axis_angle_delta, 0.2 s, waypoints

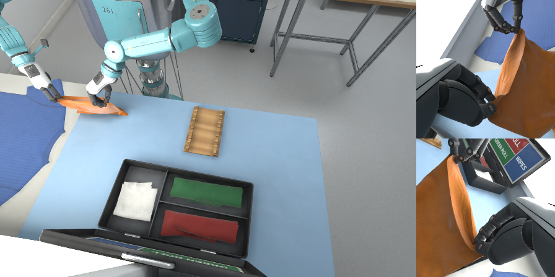R 448 -193 1008, 5 4 -100, 74 67 7, 0, tips 15 44 122, 22 51 124, 4 54 124. L 448 6 1021, 5 -5 -100, -69 72 -7, 0, tips 15 -44 122, 22 -56 125, 4 -55 124. Base. Camera 894 441 1683, -46 -4 -89, -14 99 3

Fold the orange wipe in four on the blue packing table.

right position: 0.7 0.1 0.8; rotation: 0.62 -0.66 -0.43 0.6; thumb: 0.2 1.1 -0.5; index: -0.1 -0.7 -0.4; middle: 0.1 -0.3 -0.1
left position: 0.7 0.1 0.7; rotation: -0.47 -0.76 0.44 0.6; thumb: 0.2 -1.2 -0.5; index: -0.1 1.1 -0.4; middle: 0.0 0.3 -0.1
base: 0.0 0.0 0.0
